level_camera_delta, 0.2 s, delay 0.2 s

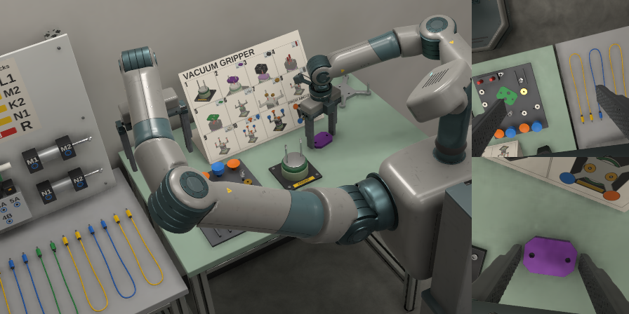R 127 1339 1542, 0 100 0, 78 0 62, 82. L -286 995 1128, 0 100 0, -93 0 -37, 128. Base. Camera 1355, -7 67 74, 99 11 0

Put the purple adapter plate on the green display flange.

R500502500500500500460 L500500500 B500500500
